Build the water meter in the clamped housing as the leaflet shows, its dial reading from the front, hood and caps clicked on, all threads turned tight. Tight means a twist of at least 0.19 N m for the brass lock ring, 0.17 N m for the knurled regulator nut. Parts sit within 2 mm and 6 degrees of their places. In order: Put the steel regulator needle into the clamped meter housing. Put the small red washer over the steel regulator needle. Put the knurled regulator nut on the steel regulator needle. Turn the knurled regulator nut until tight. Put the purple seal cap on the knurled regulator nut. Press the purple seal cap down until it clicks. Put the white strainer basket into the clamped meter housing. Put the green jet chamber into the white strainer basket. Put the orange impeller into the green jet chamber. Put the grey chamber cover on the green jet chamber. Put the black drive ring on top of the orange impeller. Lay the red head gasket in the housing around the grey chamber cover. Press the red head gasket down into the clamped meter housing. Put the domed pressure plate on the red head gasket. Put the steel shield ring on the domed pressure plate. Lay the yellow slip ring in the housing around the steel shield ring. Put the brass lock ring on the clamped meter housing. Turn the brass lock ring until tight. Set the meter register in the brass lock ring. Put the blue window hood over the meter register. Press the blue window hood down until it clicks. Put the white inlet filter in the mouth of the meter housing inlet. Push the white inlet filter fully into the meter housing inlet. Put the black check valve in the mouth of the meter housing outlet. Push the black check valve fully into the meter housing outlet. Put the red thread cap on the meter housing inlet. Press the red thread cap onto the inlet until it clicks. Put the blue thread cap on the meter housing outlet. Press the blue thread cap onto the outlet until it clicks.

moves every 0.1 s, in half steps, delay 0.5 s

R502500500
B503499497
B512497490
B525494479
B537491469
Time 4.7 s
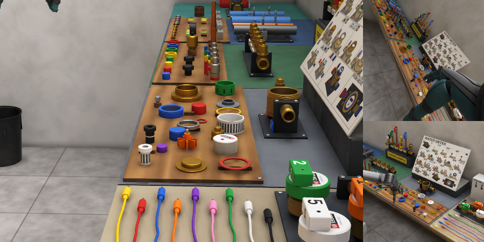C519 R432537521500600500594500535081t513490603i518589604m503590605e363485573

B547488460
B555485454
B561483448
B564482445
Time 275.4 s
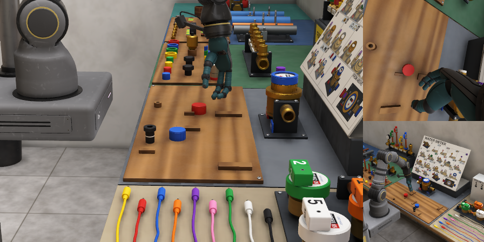C519 R517590571470573439558565549034t513516604i520562605m506563605e458492575

R425502408544510470500
R427502408544510468500
R428502410544510468500
R432502414540510470500
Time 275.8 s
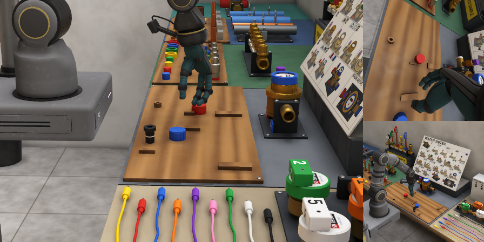C519 R505591557477589461568544559034t513516604i520562605m506563605e444487567

R451500435529508477500
hold
hold
hold
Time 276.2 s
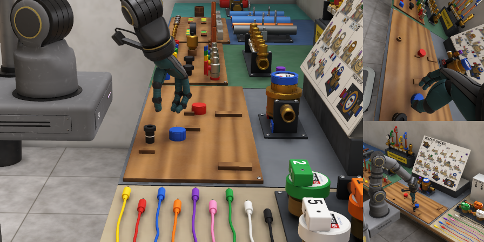C519 R493591544488598484576519562034t513516604i520562605m506563605e436485565

hold
hold
hold
hold
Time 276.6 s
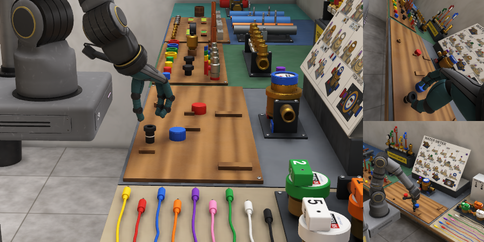C519 R486592535500600500580500560034t513516604i520562605m506563605e438486559

hold
R502502500
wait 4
R500512502
R500522502500498500500
R500532502
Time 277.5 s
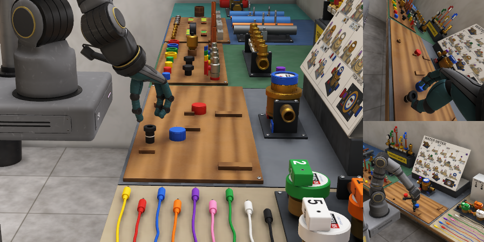C519 R486592534500600500580500560034t513516604i520562605m506563605e439486559

R500536502t500502500i500497500m500497500
R500528500t500505500i500494500m500495500
R500518500m500495500
Rt500504500i500494500m500495500
Rt500504500i500494500m500495500
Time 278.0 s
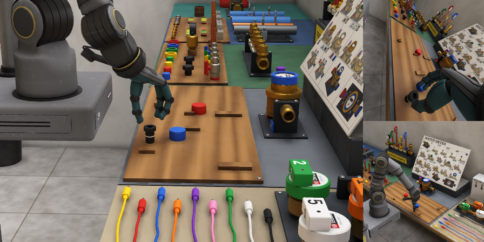C519 R486593535500600500580500561034t513516604i520562605m506563605e440487558

Rt500504500i500494500m500495500
Rt500499500i500498500m500495500
Rt500504499i499497499m500498499
Rt501513497i499494498m499496498
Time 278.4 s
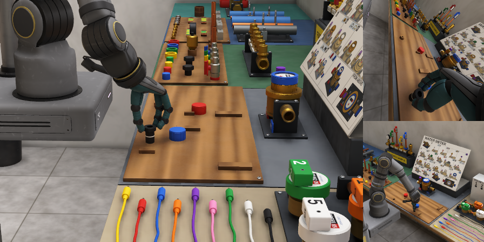C519 R486598535500600500579500561026t513520604i520557606m506559605e443488556

R502498500500502500500t502521494i498491497m499493497
R502484500504506504500t502521493m499492496
R506466498510510508500t502521493i498489496m500490496
R514452495519516515500t502520493
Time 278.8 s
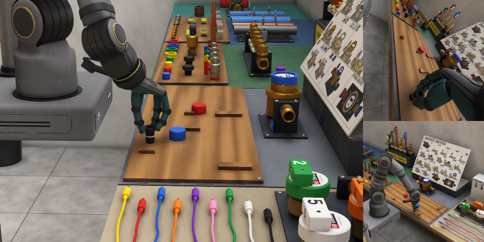C519 R486598535500600500579500561020t513521605i521553606m506554606e444488555

R526444491527522521500
R541450488533528526500
R549460488535530530500
R553474487535530530500
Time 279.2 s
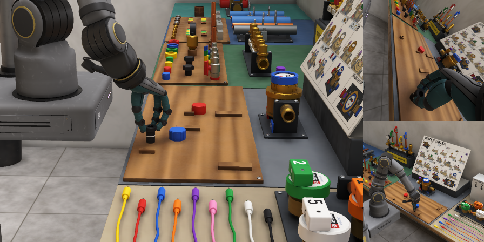C519 R486598535500600500580500560016t513524604i520552605m505554605e443488556

R553486487535530530500
R557496487535530528500
R561502487535532528500
R567506485535532528500
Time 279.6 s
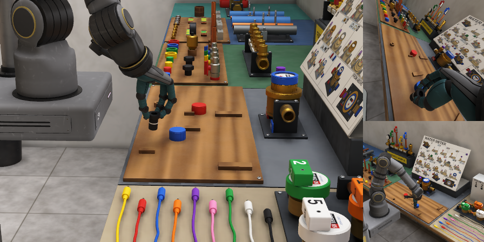C519 R489590534491599512585501552016t513524604i520552605m506554605e442488557

R573510484535532530500
R577514484535530528500
R581516484535530528500
R581516484535530528500
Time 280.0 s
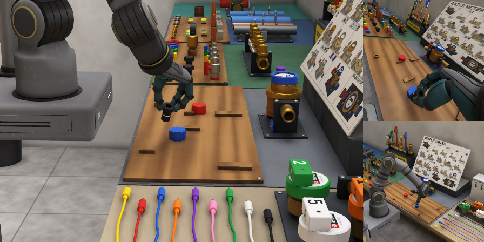C519 R496587533479592532592507539016t513524604i520552605m506554605e450491553

R581516484535532528500
R579516484535532528500e556570469
R579516484535532528500
R579516484535532528500
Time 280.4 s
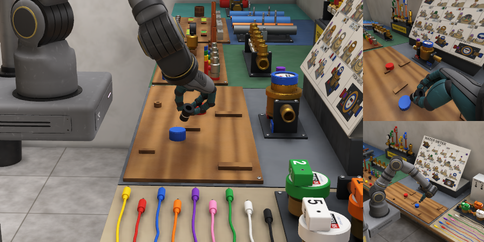C519 R507587531473581553595516525016t513524604i520552605m506554605e461497547

R579516484535532528500
R577516484535530528500
R577516486535530528500
R575516488535530530500
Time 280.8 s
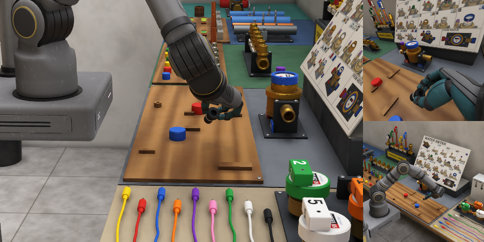C519 R519589530472565571595527514016t513524604i520552605m506554605e470507541

R569516489535532530500
R563514491535532530500
R554512493535532528500
R552512497535532528500
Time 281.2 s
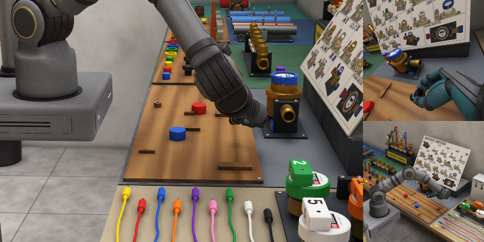C519 R531591528476547585592540505016t513524604i520552605m506554605e476519536

R552512501533532528500
R553512513531528526500
R549510520527524521500
R537508522519516515500
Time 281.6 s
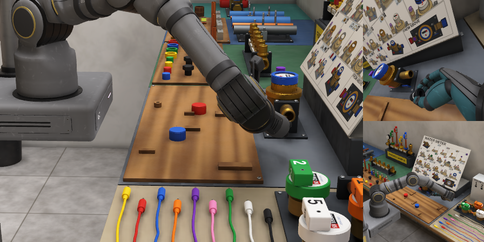C519 R543593526484527595585553499016t513524604i520552605m506554605e480532532

hold
hold
hold
R500500500500502500500
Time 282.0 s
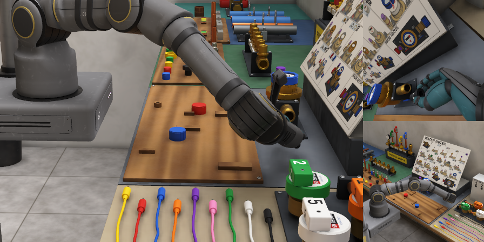C519 R551594526497508600575566497016t513524604i520552605m506554605e481541530

hold
hold
Rm499489495
hold
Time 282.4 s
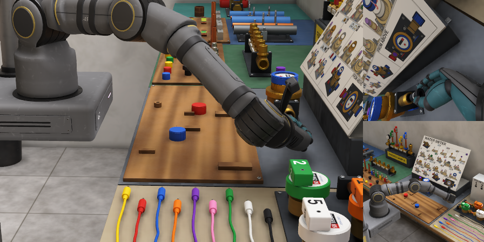C519 R556595529504500600571571497016t513524604i520552605m506554605e482544530

hold
R500498504
R502498508
R501496512
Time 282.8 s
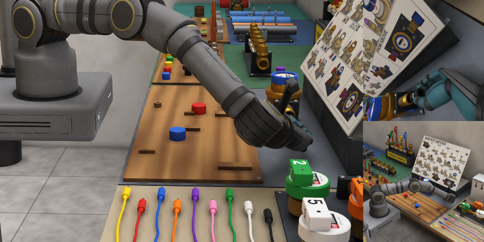C519 R556595529505500600571571497016t513524604i520552605m506554605e482543531

R501496514
R501496516
R501498516
R501498516
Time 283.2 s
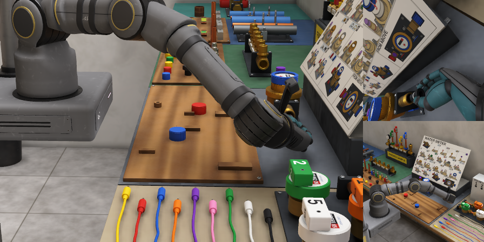C519 R556595529505500600571571497016t513524604i520551605m505554605e482543531

R501498514
hold
hold
hold
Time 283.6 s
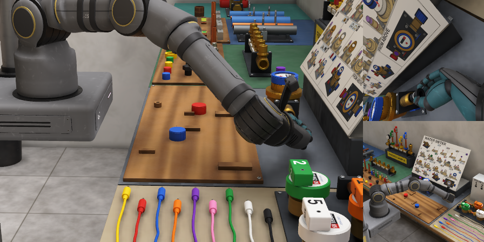C519 R556595531505500600571571497016t513524604i520551605m505554605e482541532

R500500504
R500500500t502515495i499493498m499492497
R500500498t500505499i500498499m500497499
Rt500499500i500501500m500501500
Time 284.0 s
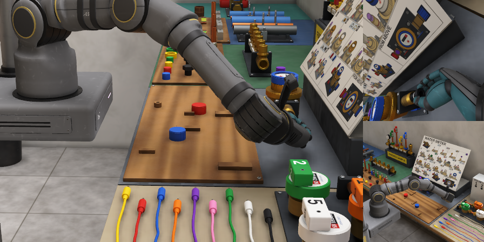C519 R556594532505500600571571496016t513524604i520551605m505553605e482539532

Rt500499500i500501500
Rt500499500i500502500m500502500
Rt500498500i500502500m500502500
Rt500495500i500507500m500506500
Ri500507500
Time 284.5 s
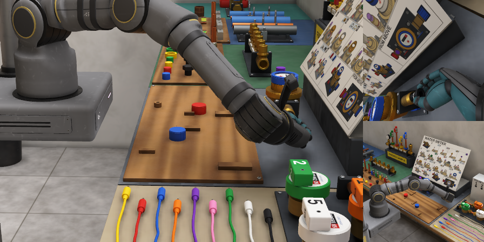C519 R556595532505500600571571497017t513523604i520551605m505553605e482540532

Rt500497500
Rt500499500
R500498498
R497500486
R495502474500498500500t500504500i499497500m500498500
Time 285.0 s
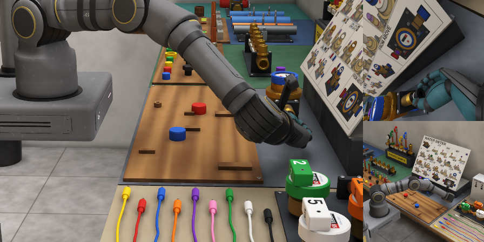C519 R556595532505500600571571497024t512520604i521555605m505557605e482540532

R495502472t500509500i499492500m500492500
Rt500512500i500488500m500489500
Rt500505500i500496500m500496500
Rt501506498i500497499m500498499
Rt500501500i500497500m500498500
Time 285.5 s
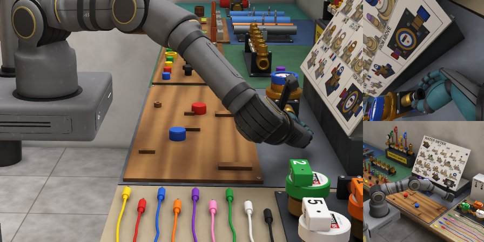C519 R556594532505500600571571497032t512517604i521561605m505561605e482540532

Rt500501500i500499500m500499500
Rt501507498i499496499m500496499
Rt500501500i500498500m500499500
Rt500501500i500499500
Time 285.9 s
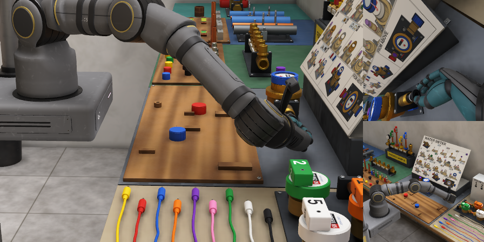C519 R556595528504500600571571497013t512527605i520551605m505552605e481544530

Rt500507498i499497499m500497499
Rt500498500i500501500m500501500
Rt500505498i500497499m500497499
Rt500497502i501501501m500500501
Rt500501500i500499500m500499500
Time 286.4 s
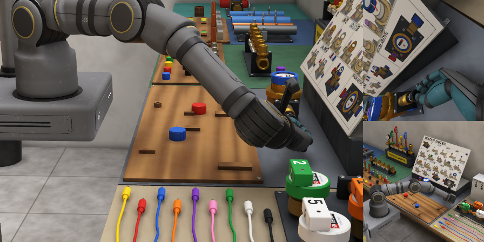C519 R556595528504500600571571497006t513531603i520548605m505550604e481544530

Rt501508497i499496498m500496498
Rt500498501i500501501m500500501
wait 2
Ri500501500
hold
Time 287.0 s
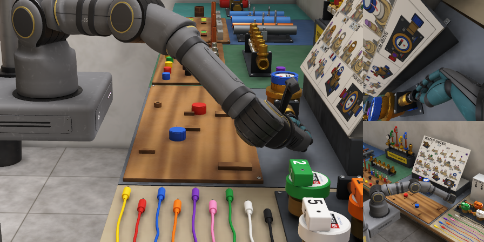C519 R556595528504500600571571497003t513533604i520547605m505548605e481544530

hold
R500500504
R500500508
R501500512
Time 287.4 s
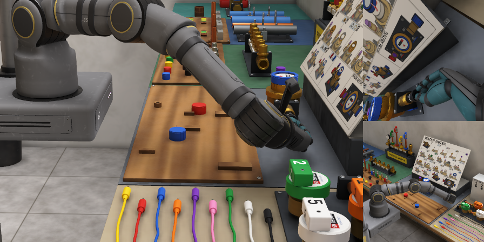C519 R556595528504500600571571497005t513531604i520548606m505548605e481544530

R501500514
R501498516
R501498520
R501498524
R503498526500500500500t500499500
R503498528
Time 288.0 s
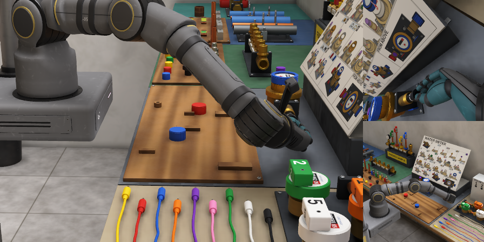C519 R555595529504500600571571497005t513531604i520548605m505548605e482543530

R502498530
R502498532
R502498532
R502498532
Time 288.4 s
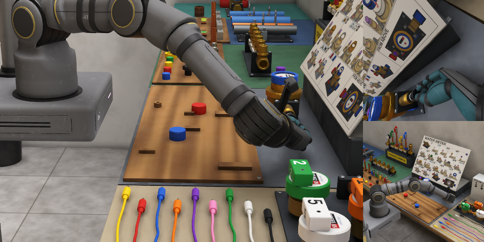C519 R556595530504500600571571497005t513531604i520548605m505548605e482541531

R502498532
R502498530i501501500
hold
Rm500501501
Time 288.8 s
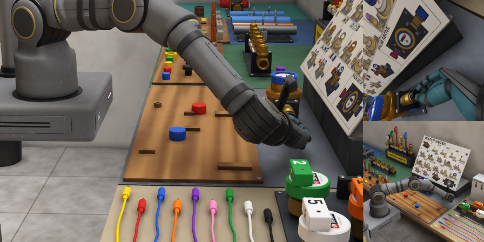C519 R556595532505500600571571496005t513531604i520548605m505548605e482539532

Rt499499501
Rm501502501
hold
hold
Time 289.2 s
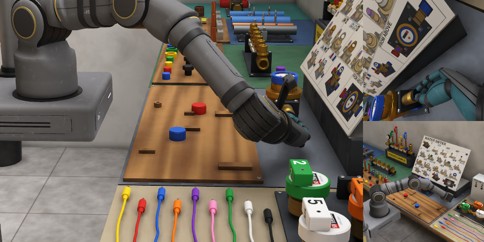C519 R556595534505500600571571496005t513531604i520548605m505548605e482537533

R503500524
R503500526t499497500
Rm500502501
Ri499500501
Rt499497501m499502501
R503498526
Rt500497501
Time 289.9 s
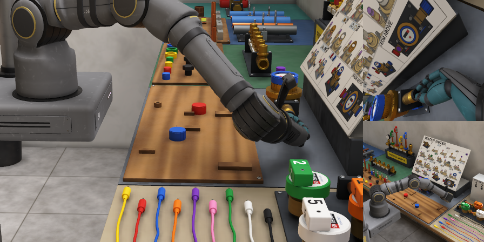C519 R556595535505500600571571497004t513532604i521548605m506548605e482537533

Rm500501501
hold
Ri500502500
R501500524t501494501i500505500m500504501
R498498506t501487501i500512500m500511501
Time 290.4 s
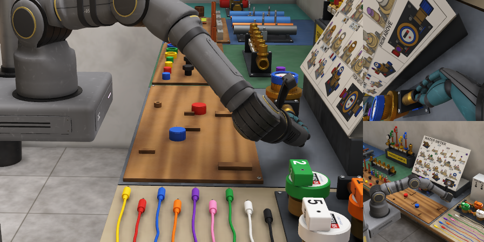C519 R556595535506500600571571496005t512531604i520547606m505549605e482537533

R493496484496498502500t501479500i501519499m500518500
R478486467484500509500t501472500i500519499m500524500e500480504
R458478454471500517500t500487499i500510500m501522500e495448516
R444468455461500522500t500498500i500502501m500505500e491418530
R438468465455498524500t499504500m500496500
R439470481453496524500m500494500
R442474497453494524500t500502500m500496500
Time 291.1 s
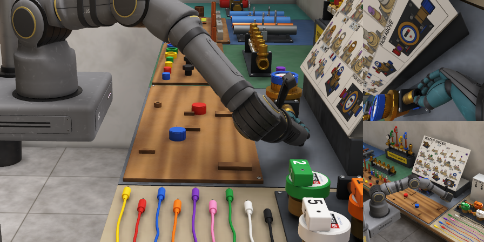C519 R555595535504500600571571497023t513521605i520558605m505554604e482537533

R449482519451492524500
R454490540451492522500
R457496560451490522500
R458500574451490522500
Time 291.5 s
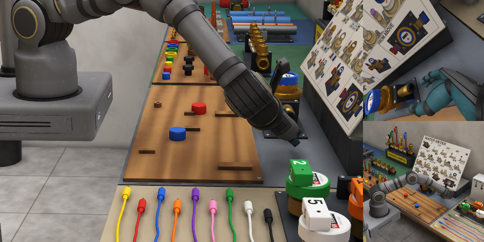C519 R549592528504518598564575484047t513510604i520567606m505571605e481528537

R460502582451488522500
R460504588451488520500
R462504588451488520500
R462504588451490518500
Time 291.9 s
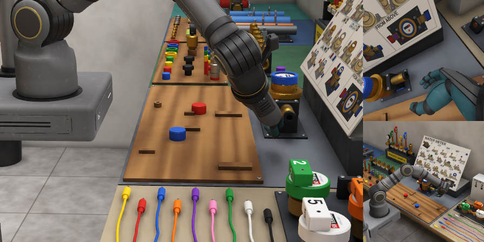C519 R540590529497542591555576466043t513512604i520567606m505567605e479514547

R460506588451492510500
R460506588450492499500
R458506588450492490500
R458506588451492484500
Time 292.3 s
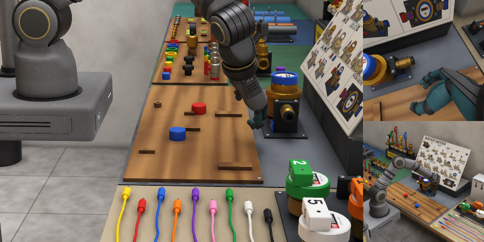C519 R534591541487563576549571449043t513512604i520567606m505567605e474503561

R458506588451492480500e416474572
R458508588451492480500e420488584
R457508590453492480500e421504600
R459508590453492480500e416522618
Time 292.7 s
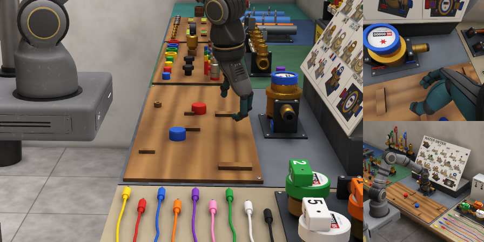C519 R527592553480580557547559434043t513512604i520567606m505567605e465496574

R460506588453492478500e409540628
R464504582455494478500
R473500561467496482500
hold
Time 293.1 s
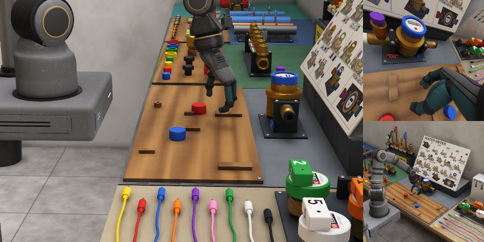C519 R520594566486593533554535424043t513512604i520567606m505567605e452491585

hold
hold
hold
hold
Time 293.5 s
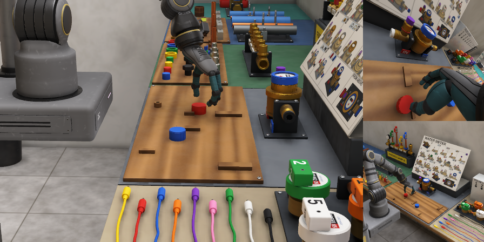C519 R514595578495600508560509420043t513512604i520567606m505567605e439496603

hold
R500512500
R500526500502498502500
R500538500
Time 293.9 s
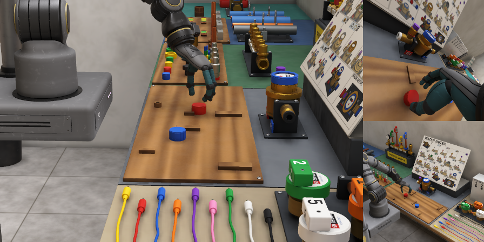C519 R512595582500600500560500420043t513512604i520567606m505567605e433500610

R500540498t500502500i500497500m500498500
R500530498t500504500i500495500m500495500
R500518498t500504500i500494500
Rt500504500i500494499m500495500
Rt500504500i500494499m500496500
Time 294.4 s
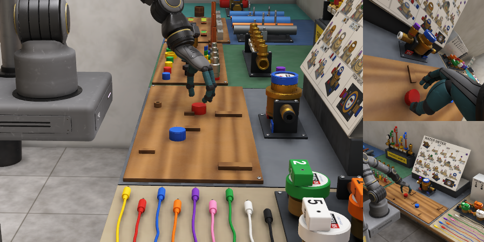C519 R512597582500600500561500421043t513512604i520567606m505567605e434500610

Rt500504500i500495500m500496500
Rt500499500i500501500m500496500
Rm500495500
Rt500505499i500497499m500499499
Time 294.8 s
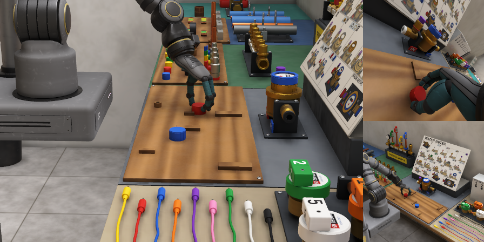C519 R512602582499600500561501421036t513515604i520562606m505563605e437502612

Rt501514498i499494499m500498499
Rt500512498
Rm500496499
Rt501510498i499494499m500495498
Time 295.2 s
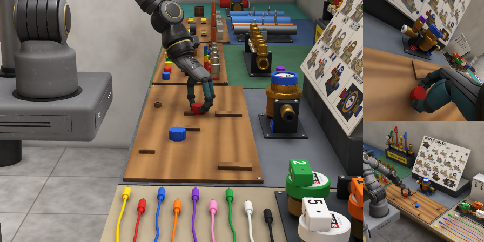C519 R512602582499600500561501421030t513516605i520558605m505558605e437502613

Rt501512498i499493499m500494498
hold
Rt501513497m500494498
Ri499493498
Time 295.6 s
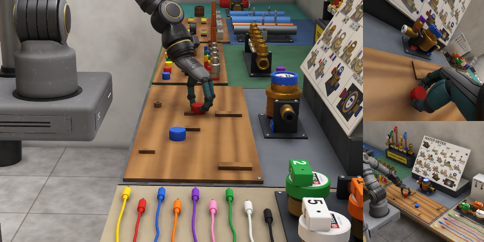C519 R512602582499600500561501421028t513518604i520558605m505559605e437502613

Rt501514497
Rm500493498
hold
Rt501515496i499492498
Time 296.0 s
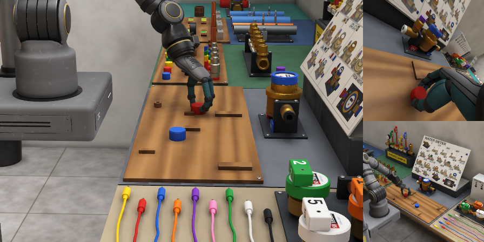C519 R512602582499600500561501421027t513519604i520557605m505558605e437502613

hold
Rt501516496
Rm499492497
hold
Rt501516496
Rt501517496i499491498
hold
R502494498498498502500t501518495
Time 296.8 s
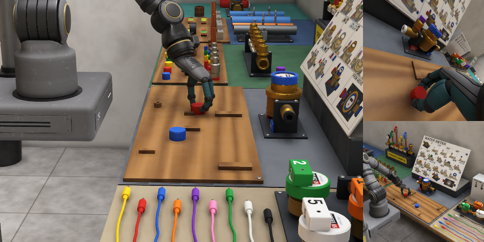C519 R512602582499600500561501421026t513519604i520557605m506558605e437502613

R504482498494494506500
R514472503489486513500
R528464509483478521500
R539468514477474529500
R541476516474470531500
R539484516472470533500
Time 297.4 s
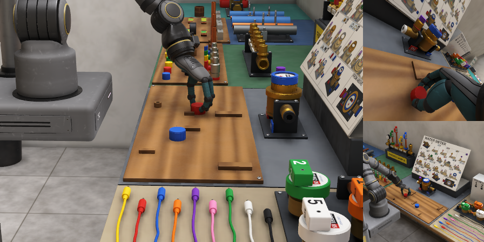C519 R512602582499600500561501421026t513519604i520557605m505558605e437502613

R535490514472468533500
R535494514472468533500
R537496514474468533500
R539498516474468533500
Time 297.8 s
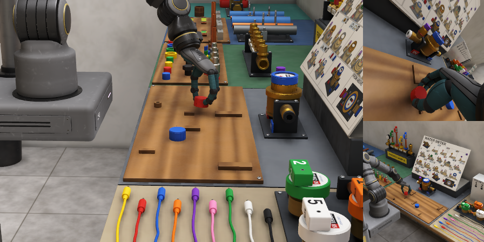C519 R515598583491599492568501427026t513519604i520557605m505558605e439501611

R541500518474468533500
R543502518474468533500
R547502520474468533500
R549502520472468533500
